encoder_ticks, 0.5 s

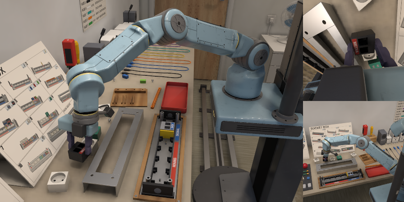R joints -32 65 29 52 -43 70 -42, 577 498 916, 4 17 -98, 97 -24 0, 44. Torso joints 537. Base. Camera 332 1052 1405, 10 -86 -50, -99 -12 1
1689,2785,2376,2639,1559,2842,1571,44,537,0,0,2048

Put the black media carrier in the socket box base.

1772,2596,2414,2945,1602,2734,1624,34,537,0,0,2048
